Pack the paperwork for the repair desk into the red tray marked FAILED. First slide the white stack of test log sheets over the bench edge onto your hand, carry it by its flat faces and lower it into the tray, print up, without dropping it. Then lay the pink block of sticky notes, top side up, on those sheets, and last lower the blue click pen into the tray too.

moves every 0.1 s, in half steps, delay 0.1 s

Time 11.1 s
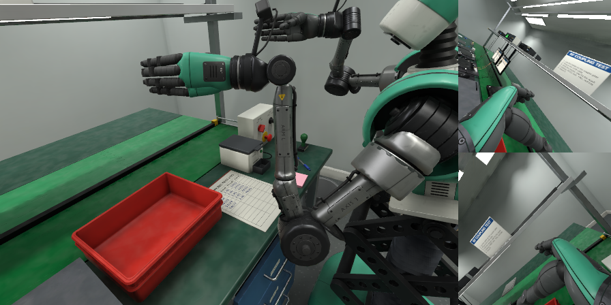C529 R525506435411506454454493588096t515488623i521606624m504606625r487607622l472604602e604562492 L469521376433514572574519565096t515512623i521394624m504394625r487393622l472396602e530601335

hold
L502506506498500499500
L502518514494500493500
L502536529489498489500
L503556547483496482500
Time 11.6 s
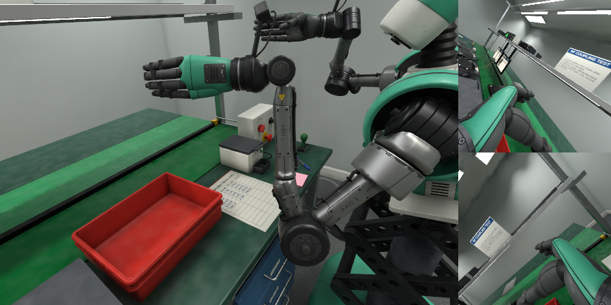C529 R525506435411506454454493588096t515488623i521606624m504606625r487607622l472604602e604562492 L469524378433519572574518565096t515512623i521394624m504394625r487393622l472396602e530601335

L504574561478496475500
L506588573476496472500e493494512
L503596580471496469500e491492519
L503598580470496467500e488492532
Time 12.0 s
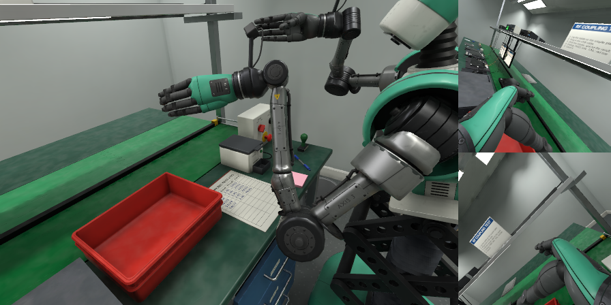C529 R525506435411506454454493588096t515488623i521606624m504606625r487607622l472604602e604562492 L470542392436542564575515564096t515512623i521394624m504394625r487393622l472396602e530601337

L503598580470496467500e491494544
L503598580471496469500e493494550
L503598580471496469500e497494555
L503600580473496468500e500494560
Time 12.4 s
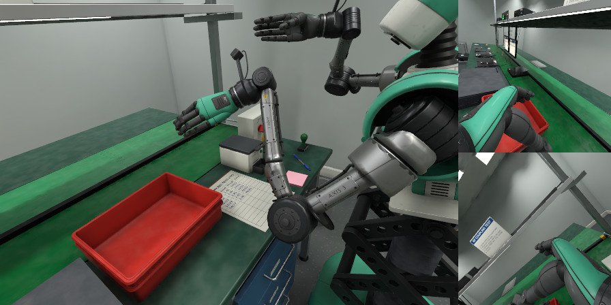C529 R525506435411506454454493588096t515488623i521606624m504606625r487607622l472604602e604562492 L471564409447569550576511564096t515512623i521394624m504394625r487393622l472396602e528600346

L503598580473496468500
L503598578473496468500e518496578
L501596572476498472500e525500576
L499594563479498477500e522498558
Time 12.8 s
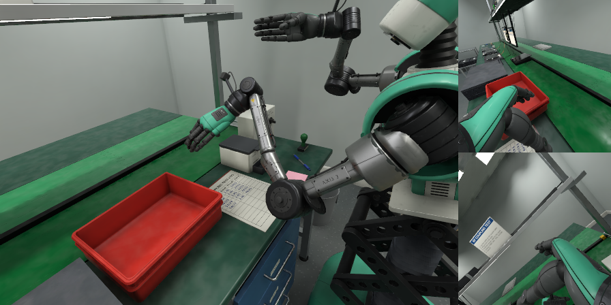C529 R525506435411506454454493588096t515488623i521606624m504606625r487607622l472604602e604562492 L472587425465588532576507565096t515512623i521394624m504394625r487393622l472396602e529598360

L496590547485498483500e516500537
L492584531491498490500e516506519
L489582520496500495500e514512505
L485578513
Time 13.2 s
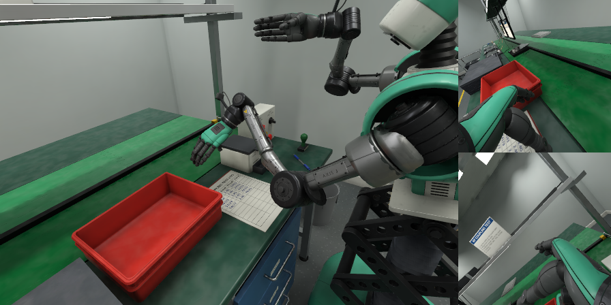C529 R525506435411506454454493588096t515488623i521606624m504606625r487607622l472604602e604562492 L471606434475594521576506565096t515512623i521394624m504394625r487393622l472396602e534599370

L486572508
L490562507
L493548506
L495532504
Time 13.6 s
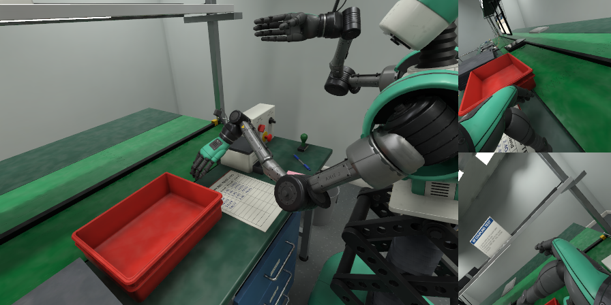C529 R525506435411506454454493588096t515488623i521606624m504606625r487607622l472604602e604562492 L469621437475595521576505565096t515512623i521394624m504394625r487393622l472396602e536601369

L496516501
hold
hold
hold
L500500500
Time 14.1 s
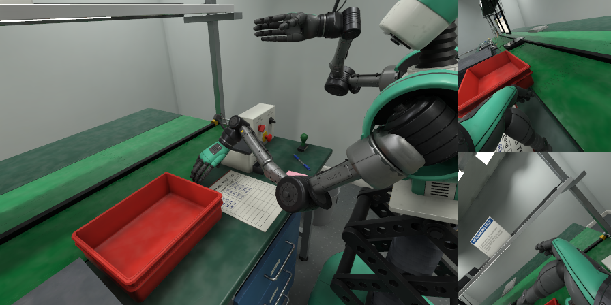C529 R525506435411506454454493588096t515488623i521606624m504606625r487607622l472604602e604562492 L468625437475594522576505565096t515512623i521394624m504394625r487393622l472396602e537602369

L500502500
L502506499
L503510497
L505516496
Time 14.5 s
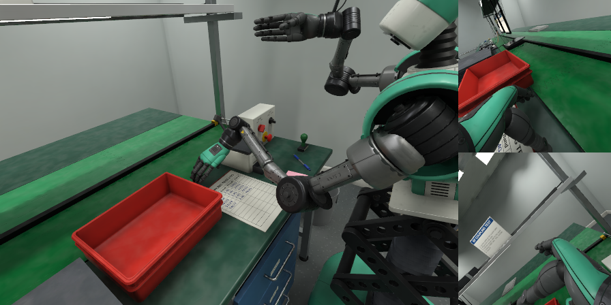C529 R525506435411506454454493588096t515488623i521606624m504606625r487607622l472604602e604562492 L468626437475594522576505565096t515512623i521394624m504394625r487393622l472396602e537602369

L505522496
L504522499
L502520499
L502514499
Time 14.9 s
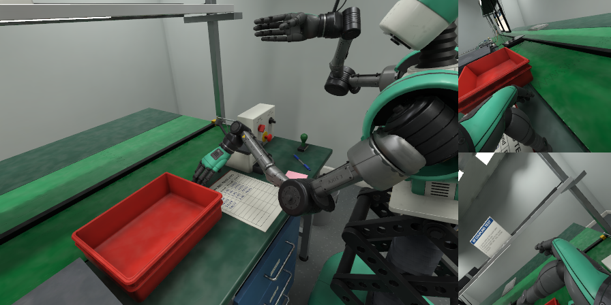C529 R525506435411506454454493588096t515488623i521606624m504606625r487607622l472604602e604562492 L469630436475594522576505565096t515512623i521394624m504394625r487393622l472396602e539604368

hold
L500502500
hold
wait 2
L503502497
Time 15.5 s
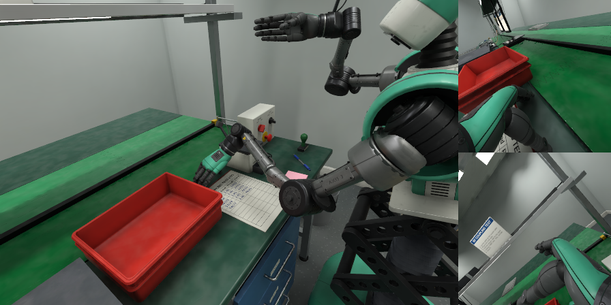C529 R525506435411506454454493588096t515488623i521606624m504606625r487607622l472604602e604562492 L469631436475594521576505565096t515512623i521394624m504394625r488393621l472396602e539604368

L507502494
L513502488
L522502483
L531502479
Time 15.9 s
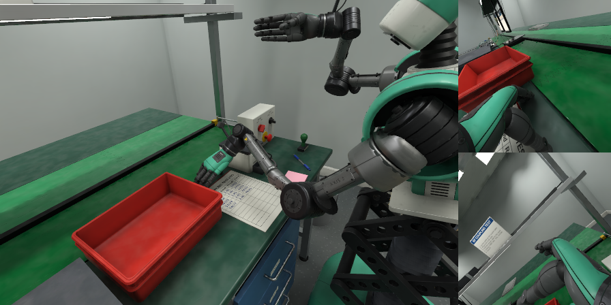C529 R525506435411506454454493588096t515488623i521606624m504606625r487607622l472604602e604562492 L471632435475594521576506565096t515512623i521394624m504393625r488393621l472396602e540605367

L536502473r498501501e512518468
L541502470e513518463
L543502469t498500500r498502501e515520465
L543502469
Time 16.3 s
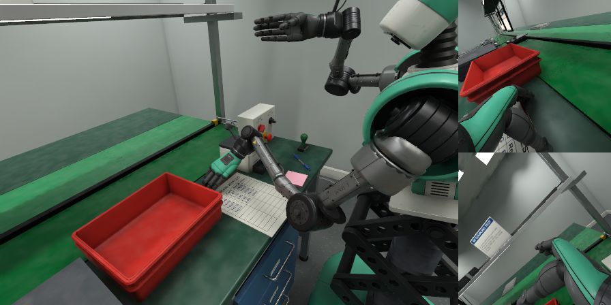C529 R525506435411506454454493588096t515488623i521606624m504606625r487607622l472604602e605562492 L479632429475594522576506565096t516512623i521394624m504393625r488392622l472396602e543609360

L541502470t498501500r498503500
L538502473
L533502476t498501500
L524502483
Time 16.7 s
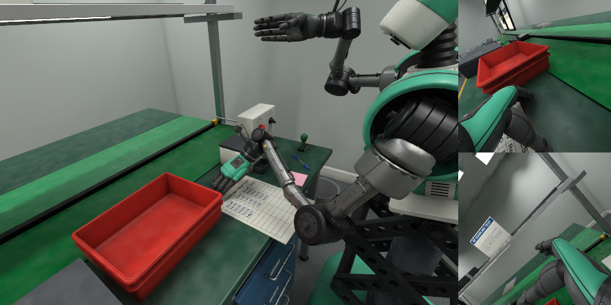C529 R525506435411506454454493588096t515488623i521606624m504606625r487607622l472604602e604562492 L487632423475594522576505565096t515513623i521394624m504393625r488393621l472396602e546613353

L516502489
L509502493t499499500r498502501
hold
hold
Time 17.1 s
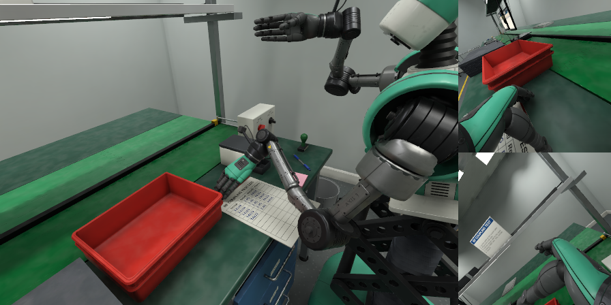C529 R525506435411506454454493588096t515488623i521606624m504606625r487607622l472604602e604562492 L490632421475594522576505565096t515513623i521394624m504393625r488393621l472396602e548615351

hold
R501498498
R503488497e489512482 L502492499e514496506
R503472497501500502500e479520462 L502476499e533486516
R503458497e480514450 L500458500502500501500t501500500e543470519
R505450496e483502447 L502448499r501499500e543460521
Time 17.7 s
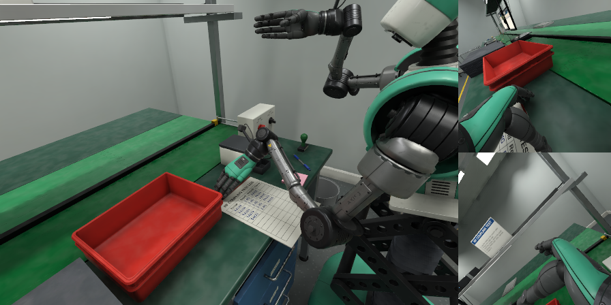C529 R525503434411506454454493588096t515488623i521606624m504606625r487607622l472604602e602564488 L490629421475594521576505565096t514512623i521394624m504394625r486395622l472396602e551613352

R504446499e485492446 L502444499e539456522
R501450502e489486453 L500450500e533456520
R499458502e496484462 L500458500e527456515
R498462501e501482466 L500464500e524456512
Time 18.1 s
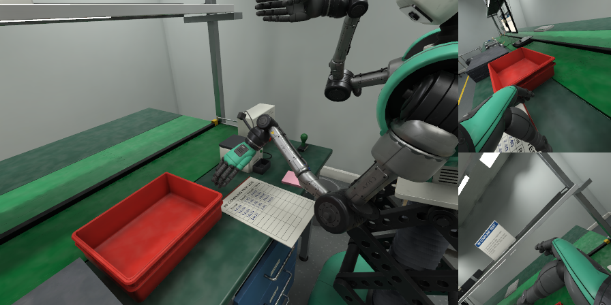C529 R526492434411506454454492588096t515488623i521606624m504606625r487607622l472604602e599562477 L490617421475594522576505565096t515512623i521394624m504394625r487394622l472396602e559604357

R498460501e501480465 L500462500e524456512
R500462500e501482465 L502462499e524456512
R500462500e499482461 L502462499e525456514
R498464501e499482459 L500464500e525456514
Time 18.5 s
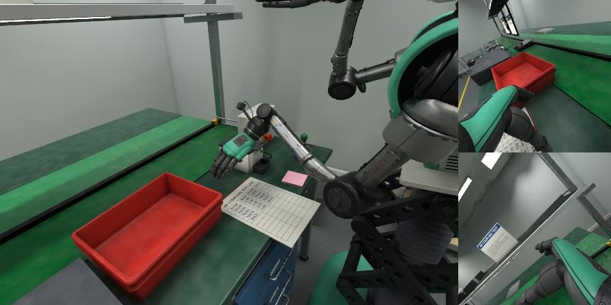C529 R526483434411506454454492588096t515488623i521606624m504606625r487607622l472604602e598558470 L490609421475594522576505565096t515513623i521394624m504394625r487394622l472396602e565595359

R496466501e500484454 L501466502e527456515
R497474503e503492449 L502476499498500499500e529456515
Re499504451 Le530472517
R499500502 L500498500500500500500
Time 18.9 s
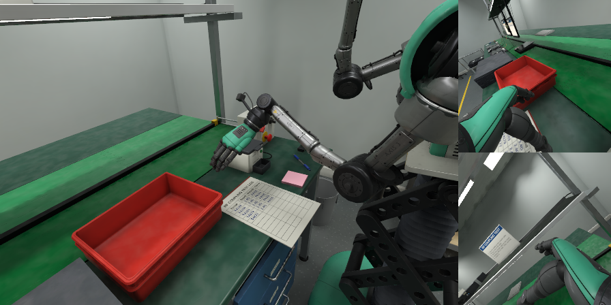C529 R525476434412506454453492588096t515488623i521606624m504606625r487607622l472604602e598555460 L490602421475594522576505565096t515513623i521394624m504394625r487394622l472396602e570585362

L500502500
Re494498493
hold
Lt500495502i500501500m500501500l500501500
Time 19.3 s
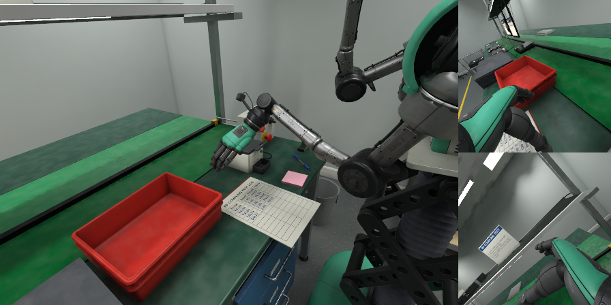C529 R525477435411506454454492588096t515488623i521606624m504606625r487607622l472604602e598556456 L490602421475595521576505565096t515513623i521394624m504394625r487394622l472396602e573584364

L504498491504498499500t500489502i500506501m500507500r501506500l500505503
L507500479510496497500t500485501i500511501m500512500r501511500l500508504e507506479
R500498500499500498500 L512502461521494492500i500514501m500512500r500511500e508516452
L517502443532494489500t500491499i500512500m500512500r500511500l501507503e509522427
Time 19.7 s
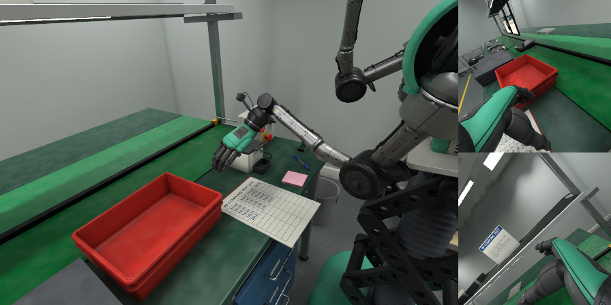C529 R525477435411506454454492588096t515488623i521606624m504606625r487607622l472604602e598556456 L491602419476594524575502566086t515502625i521401625m504400625r488400622l472400605e573585362

L524508423539492485500t499490500i500511500m500512500r500511500l501506503e515524403
R501498498 L529510409547490481500t500486500i500511500m500512500r500511500l500510503e521518382
L529514403549490476500t500486500i500512500m500512500r500511500l500514502e529508372
L529516403551490473500t500489500i500512500m500512500r500512500l500511500e535496370
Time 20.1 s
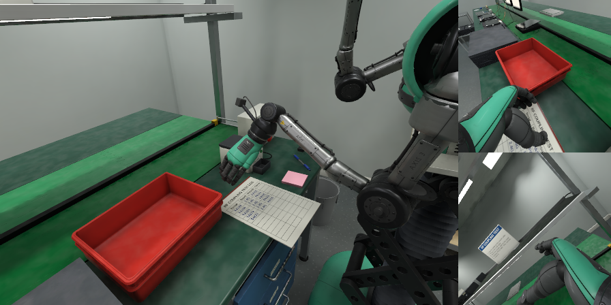C529 R525476435412507454453493588096t515488623i521606624m504606625r487607622l472604602e598556456 L496604405483586549569475568057t515489624i521416626m504416625r488414622l473410609e577589342

L528518405549488474500t500499500i500504500m500505500r500508500l500507499e547488385
L528522405546484473500t500492498i500505499m500502499r500508500l500506499e558482403
L526524408544480473500t500501500i500504500m500503500r500503500l500501500e567478426
L523526413543474474500t500498500m500505500r500504500l500504500e568474438
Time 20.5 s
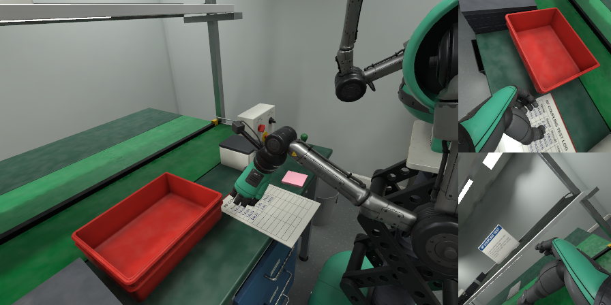C529 R525476435412507454453493588096t515488623i521606624m504606625r487607622l472604602e598556456 L502608385492565575555440558039t515480624i521426625m504425625r488426622l473423609e587587317

L523528419541470474500t500500501l500503500e566474455
L525530425537466475500t501491499i500505499m500501500e561468452
L524530429535462478500t500501500i500500499l499500500e559464452
L523528433534460480500t500501500i500499500m500501500l500501500e557460457
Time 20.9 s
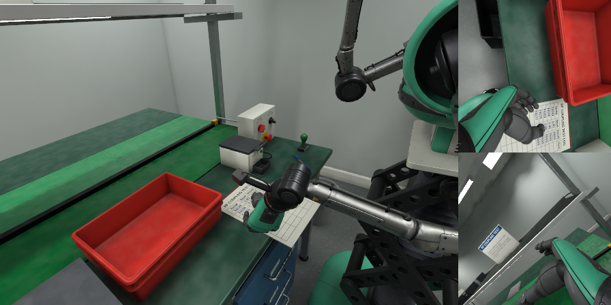C529 R525476435412507454453493588096t515488623i521606624m504606625r487607622l472604602e598556456 L507613368484542589530416545030t515476624i521431625m504430625r488429622l473427609e601581305

L522528438533458483500t499503501m500501500e553456458
L521526442531456485500e546452458
L521528449530458488500e542454465
L520532453528460490500e537460477
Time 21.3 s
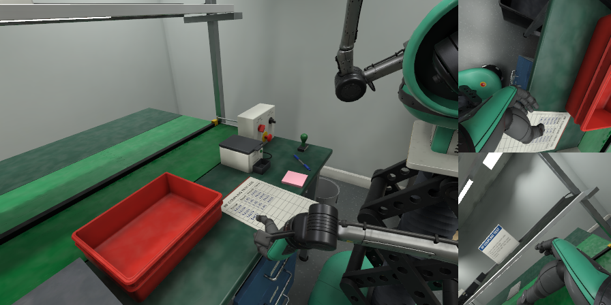C529 R525476435412507454454493588096t515488623i521606624m504606625r487607622l472604602e598556456 L511618355461523589506404528032t515477625i521430625m504430625r488429622l473428609e613572296

L517540464525464493500e527472486
L516548475522472498500e517484493
L515550494517480502500e508494498
L518548512511488503500e504504507
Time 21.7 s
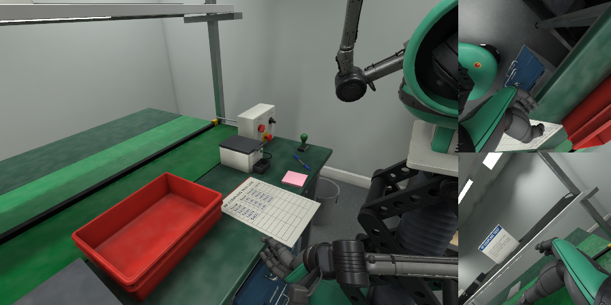C529 R525476435411507454454493588096t515488623i521606624m504606625r487607622l472604602e598556456 L513626347439509579496400508031t515477625i521430625m504430625r488429622l473428609e619566292

L523538531508494506500e502504506
L531524545505496505500e505500503
L539512558e506496500
L544504569501500502500e512498505
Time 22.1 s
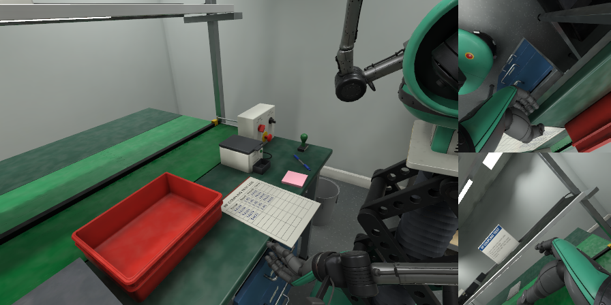C529 R525476435411507454454493588096t515488623i521606624m504606625r487607622l472604602e598556456 L518634353434501575499400500031t515477625i521430625m504430625r488429622l473428609e619566293

L546500575e516502514
L547500574e523506525
L544498569e525506530
L537498560
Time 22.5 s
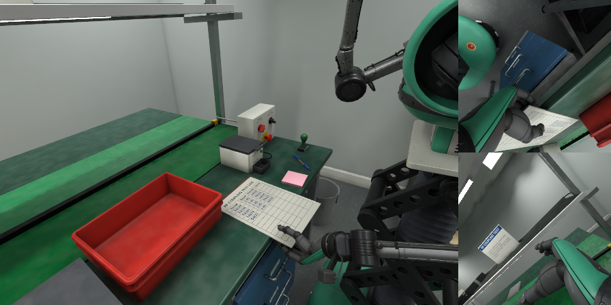C529 R525476435411507454454493588096t515488623i521606624m504606625r487607622l472604602e598556456 L528635368433500575500400500031t515477625i521430625m504430625r488429622l473428609e623567296

L527498544
L519500530
L511500516
hold
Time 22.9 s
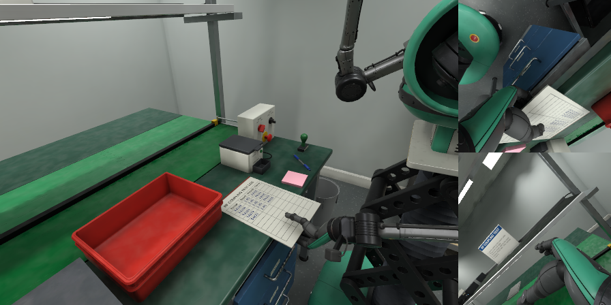C529 R525476435411507454454493588096t515488623i521606624m504606625r487607622l472604602e598556456 L534634378433500575500400500031t515477625i521430625m504430625r488429622l473428609e629568305

hold
hold
hold
L502500499
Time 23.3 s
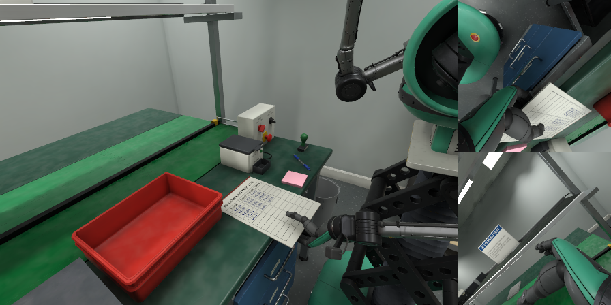C529 R525476435411507454454493588096t515488623i521606624m504606625r487607622l472604602e598556456 L534634378434500575500400500031t515477625i521430625m504430625r488429622l473428609e630568305

Le510502512
Lt500498500i500501500m500501500r500502500l500501500e515502523
Lt500494500i500505500m500505500r500506500l500505500
Lt500494500
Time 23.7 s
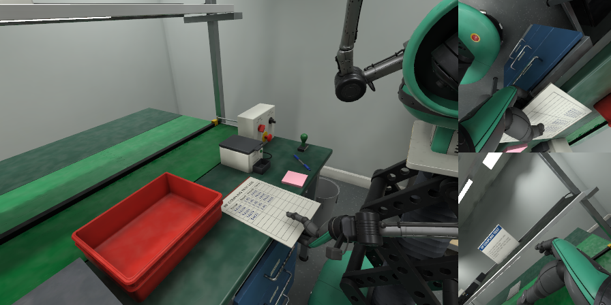C529 R525476435411507454454493588096t515488623i521606624m504606625r487607622l472604602e598556456 L535634378434500575500400500030t515476625i521431625m504431625r488431622l473428609e631568307

Lt500494500i500505500m500505500r500506500l500505500
Lt500495500i500505500m500505500r500506500l500505500
Lt500495500i500505500m500505500r500506500l500505500
Lt500495500i500505500m500505500r500506499l500505500
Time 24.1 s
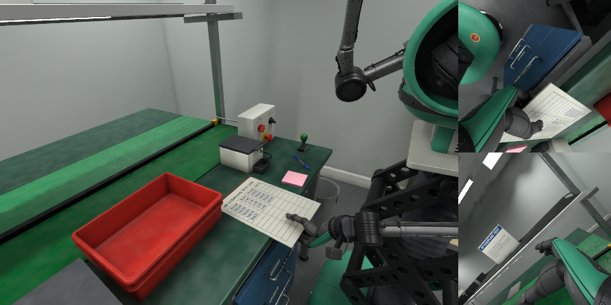C529 R525476435411507454454493588096t515488623i521606624m504606625r487607622l472604602e598556456 L535635378434500575500400500016t515468625i521437625m504437625r488438622l472435609e632568308

Lt500495500i500505500m500505500r500506499l500505500
Lt500495500i500505500m500505500r500506500l500505500
Lt500494500i500506500m500505500l500506500
Lt500494500i500506500m500505500r500499500l500506500
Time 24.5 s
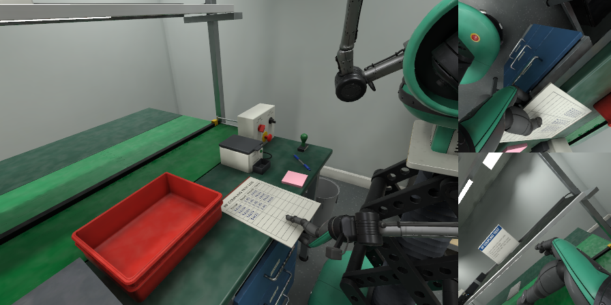C529 R525476435411507454454493588096t515488623i521606624m504606625r487607622l472604602e598556456 L535635378434500575500400500004t515462625i521443626m504444625r488445622l472441609e632568308

Li500506500m500505500l500505500
Lt501490496i500505498m500502499r500503499l500505500
Lt502476489i499511494m500505496r500503499
Lt504465481i498517491m500508495r501504498l501502499
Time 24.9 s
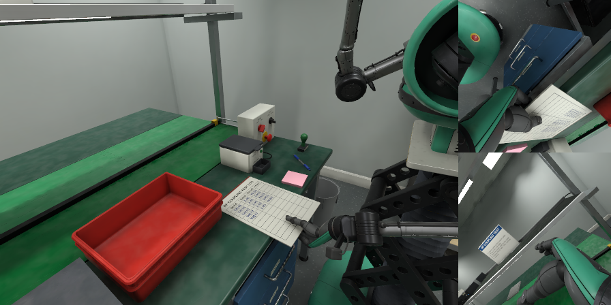C529 R525476435411507454454493588096t515488623i521606624m504606625r487607622l472604602e598556456 L535635378434500575500400500000t515460625i521447626m504446626r487446622l472447610e632568308

L501498498t505465481i498518491m501509495r501504498l502502499
Ll502503499e493496483
L501498496r500503499l501503499
L501496496
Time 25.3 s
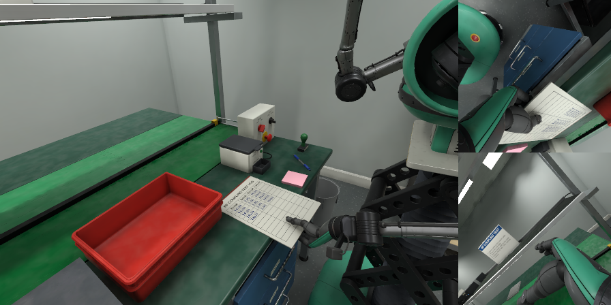C529 R525476435411507454454493588096t515488623i521606624m504606625r487607622l472604602e598556456 L535634378434500575500400501000t516458624i524447625m505446625r488447621l473448610e631568306

Lt503466482e494498487
hold
L502498499
hold
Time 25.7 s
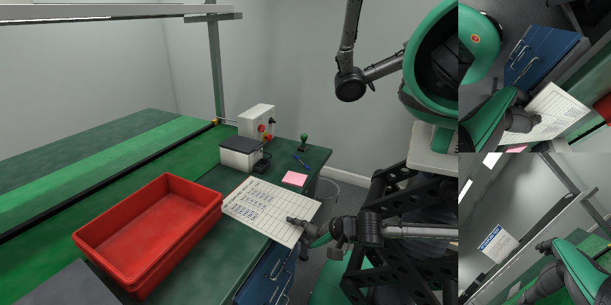C529 R525476435411507454454493588096t515488623i521606624m504606625r487607622l472604602e598556456 L535634377434500575500400501000t516458624i524447625m505446625r488447621l473448609e630567304

Li496519491
L500500500
hold
hold
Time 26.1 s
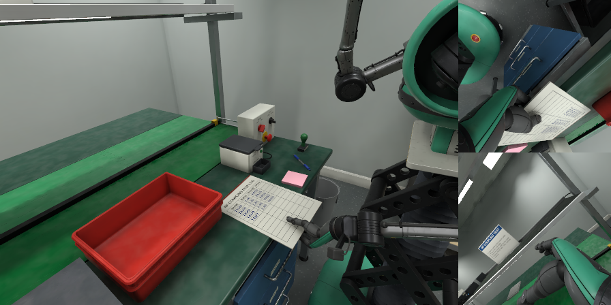C529 R525476435411507454454493588096t515488623i521606624m504606625r487607622l472604602e598556456 L535634377434500575500400501000t515458624i519446625m505446625r488447621l472448609e630567304

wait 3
L501498502502500499500
L501492504505500503500
L502486506508498506500
L499478511513496509500
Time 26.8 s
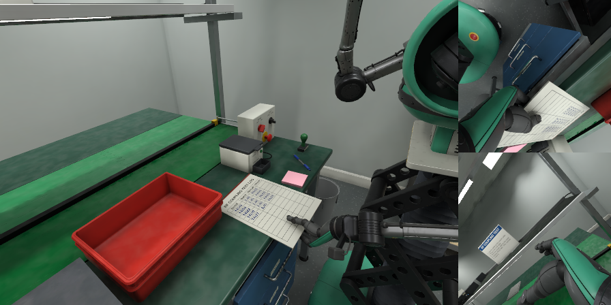C529 R525476435411507454454493588096t515488623i521606624m504606625r487607622l472604602e598556456 L535633378433497575502400499000t515458624i518446625m505446625r488447621l472449609e629567303

L498468517519496516500
L493458519522496521500
L484452519525494524500
L475444515526492526500e426504456
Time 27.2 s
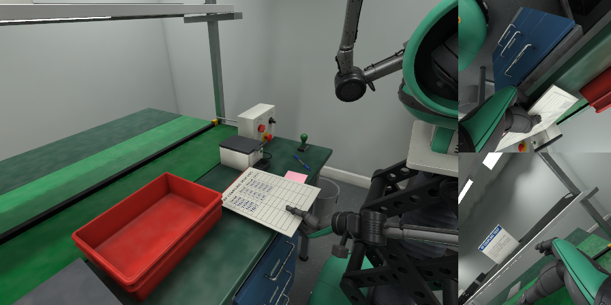C529 R525476435411507454454493588096t515488623i521606624m504606625r487607622l472604602e598556456 L534625381432479570514402485000t516458624i518446625m505447625r488448620l473450609e623566295

L469440509523488525500t503467482i501521490e446506478
L463444496518480520500e489510505
L459452480513470515500e529512529
L456462462507462510500i498519491r500501500e553512548
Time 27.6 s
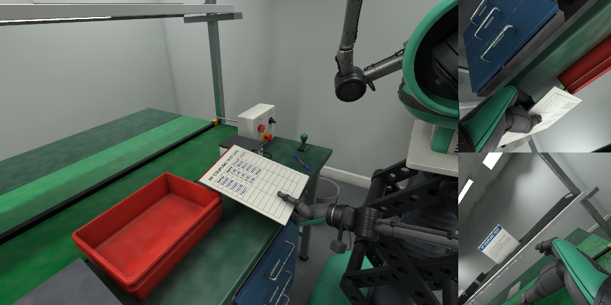C529 R525476435411507454454493588096t515488623i521606624m504606625r487607622l472604602e598556456 L527612381429458557532409474000t517458624i522446626m505447625r488448621l473450609e613567291

L456472448504458505500e554510553
L457482441501456502500e546512554
L454486440500454500500t502467482i500521490e534516555
L449484452499454496500e524524570
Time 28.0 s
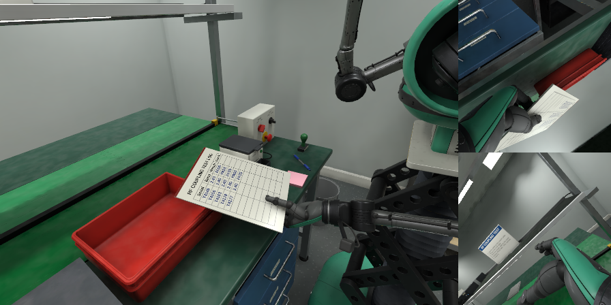C529 R525476435411507454454493588096t515488623i521606624m504606625r487607622l472604602e598556456 L516606369417455532542411484000t516458624i518446625m505447624r488448621l473450609e624570302

L444480470500454492500e511534584
L436476495501456487500t501467482i498519491r500502499e486546591
L426474518502458483500e451556586
L420472535503458481500e416562577
